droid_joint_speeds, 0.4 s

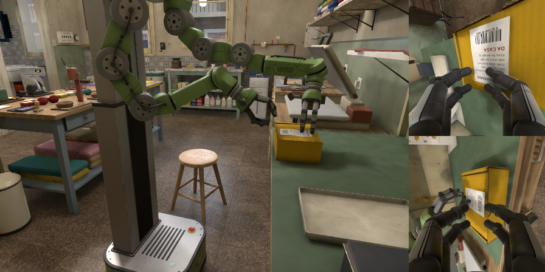R joints -40 -24 42 95 -9 -79 -122, 526 21 959, 82 7 -57, -57 -5 -82, 27, tips 18 -21 146, 18 22 146, -18 21 147, -18 -21 147. L joints -2 48 23 15 72 -108 -61, 664 26 931, -5 -61 -79, 7 79 -61, 24, tips 18 23 148, 18 -17 146, -18 -17 147, -18 22 148. Torso joints 737. Base. Camera 596 -973 1218, -30 89 -33, 95 32 0

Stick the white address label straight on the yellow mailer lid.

[0.30, -0.19, 0.18, 0.21, 0.45, -0.21, 0.35, 0.78, 0.000, 0.000, 0.000, 0.000, 0.000, 0.000, 0.000, 0.000, 0.000, 0.000, 0.000, 0.000, -0.15, -0.30, 0.50, 0.08, -0.33, -0.11, 0.43, 1.00, 0.000, -0.059, -0.018, 0.000, 0.043, -0.018, 0.000, 0.042, -0.018, 0.000, -0.083, -0.028, 0.001, 0.000, 0.000, 0.000]
